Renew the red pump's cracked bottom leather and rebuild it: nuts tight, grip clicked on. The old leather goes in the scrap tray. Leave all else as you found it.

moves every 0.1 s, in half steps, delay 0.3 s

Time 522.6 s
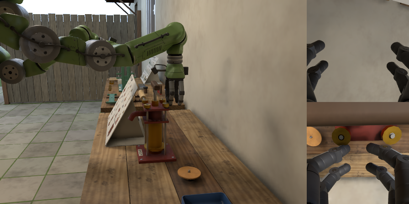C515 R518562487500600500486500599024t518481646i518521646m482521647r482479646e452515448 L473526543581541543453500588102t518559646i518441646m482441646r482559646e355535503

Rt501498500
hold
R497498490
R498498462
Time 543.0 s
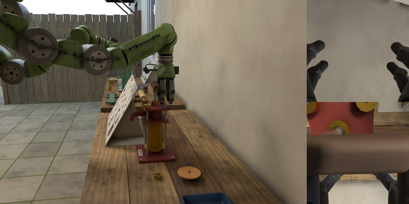C515 R509563496500600500487500599030t518480646i518526647m482521647r482480646e447518452 L474526543581541543453500588102t518559646i518441646m482441646r482559646e355536503

R538500501t499512498i500501500
R519498472t500513497
R499498446t500508498
R467496445t501500500
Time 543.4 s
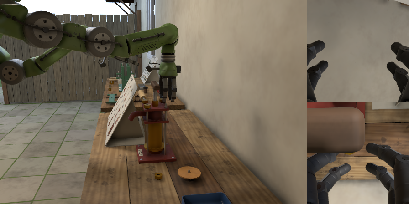C515 R513563502499600499486501599034t519470648i518520647m482521647r482480646e452502458 L473526542581540543453500588102t518559646i518441646m482441646r482559646e355536503

R443496463t500497501
R447500509
R476500546i500487498
R509498549
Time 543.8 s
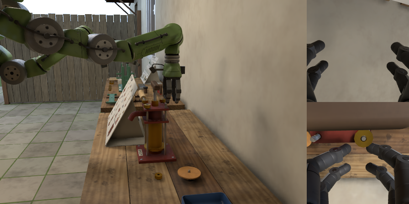C515 R515563496501600500486500599027t518482646i518525647m482521647r482480646e451513452 L474526543581541543453500588102t518559646i518441646m482441646r482559646e355536503

R531500531i500498500
R544500520
R538500501t499511498i500501500
R519498470t499513497
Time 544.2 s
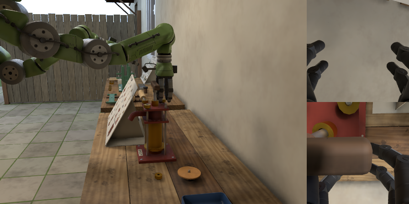C515 R510563501500600499486501599032t519471648i518520647m482521647r482480646e450508457 L473526542581540543453500588102t518559646i518441646m482441646r482559646e355536503

R499498444t500509497
R465496447t500501500
R441494466t500497501
R446500515
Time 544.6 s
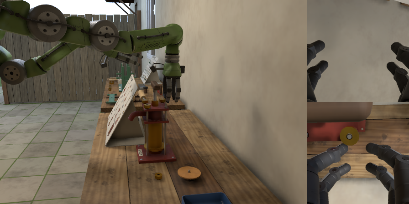C515 R517563499499600499486501599023t518481646i518520647m482521647r482480646e452508454 L474527543580541543453500588102t518559646i518441646m482441646r482559646e355536503

R477500548i500488497
R514498547
R537500530i500498500
R548500520i500500501
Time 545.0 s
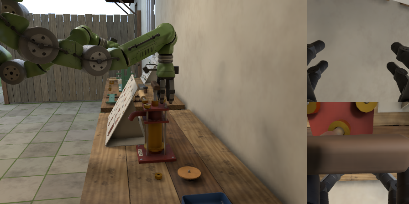C515 R508563498500600500486500599028t518480646i518524647m482521647r482480646e447516454 L473526542581541543453500588102t518559646i518441646m482441646r482559646e355536503

R533500517t499512498i500501501
Rt500512497e506462505
hold
R494494497t501500500
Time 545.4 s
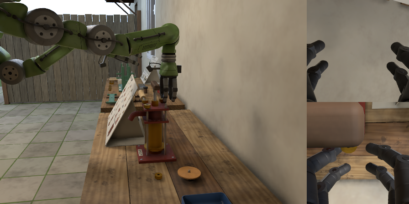C515 R515563503499600499486501599031t518473648i518520647m482521647r482480646e454494459 L474526542581541543453500588102t518559646i518441646m482441646r482559646e356536503

Rt500497501
hold
hold
hold
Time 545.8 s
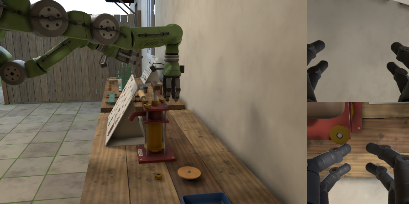C515 R516563505500600500486500599022t519482646i518521647m482521647r482480646e454494459 L474526543581541543453500588102t518559646i518441646m482441646r482559646e355536503

R496500496t500499500
R497500494
hold
hold
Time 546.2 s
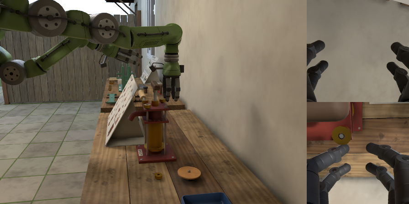C515 R516563504500600500486500599025t518480646i518521647m482521647r482480646e454494459 L474526542581541543453500588102t518559646i518441646m482441646r482559646e356536503

hold
hold
R499498468
R500498438
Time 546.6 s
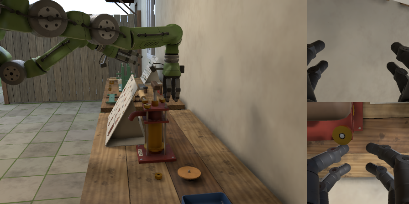C515 R516563504500600500486500599026t518479646i518521647m482521647r482480646e454495458 L474526543581541543453500588102t518559646i518441646m482441646r482559646e355536503

R476504434
R448498453
R444500497
R460504540i500486497
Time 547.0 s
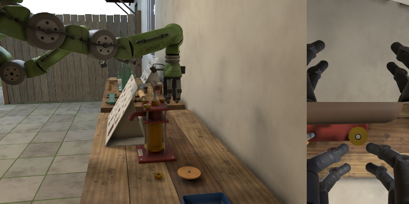C515 R516563496501600500486500599028t518479646i518523647m482521647r482480646e451512453 L474526543581541543453500588102t518559646i518441646m482441646r482559646e355536503

R497496552i500486497
R529498539i500495499
R548498521i500499500
R541500490t499510498i500502500
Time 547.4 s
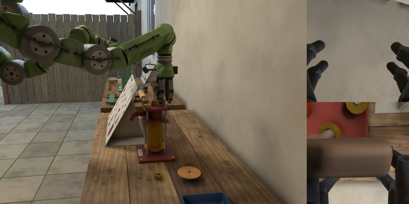C515 R509563499500600500486500599028t518478647i518522647m482521647r482480646e447518453 L473526542581541543453500588102t518559646i518441646m482441646r482559646e355536503

R520500454t499512498
R483502442t500505499
R448494453t500501500
R442496495t500498500
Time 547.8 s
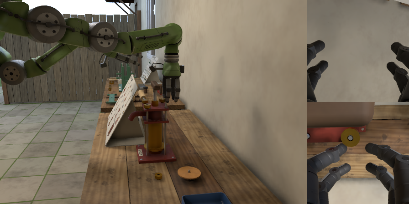C515 R516563500499600499486501599026t518478647i518520646m482521647r482480646e453501457 L474526542581541543453500588102t518559646i518441646m482441646r482559646e356536503

R458500538i500487498
R499496552i500487498
R531498539i500496499
R550500523i500499500
